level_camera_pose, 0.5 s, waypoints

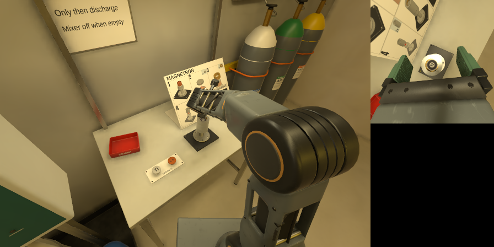R 98 439 541, 26 71 65, 93 0 -37, 94. Base. Head 1 44. Camera 637, 0 70 71, 100 0 0
R524610385526571565593500463094 B500500500 E500500

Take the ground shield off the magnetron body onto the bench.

R522629386526571566593500463077
